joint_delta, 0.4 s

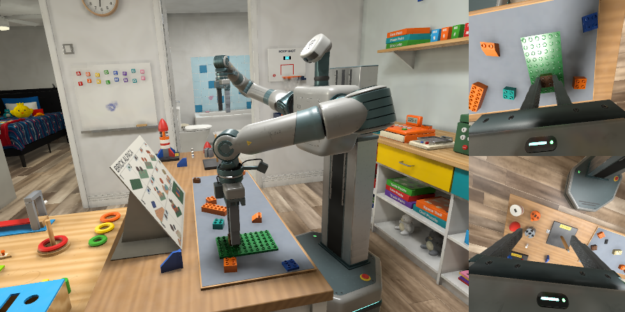R joints 151 81 -114 121 -62 116 -135, 363 -470 1050, 0 0 -100, 0 100 0, 128. L joints 106 54 -117 88 100 -76 21, 643 425 803, 0 0 -100, 18 98 0, 30. Torso joints 557. Base. Camera 859 1078 1224, -32 -91 -27, -94 34 -5

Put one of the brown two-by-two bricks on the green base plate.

L496498500500498504502470 B500500500
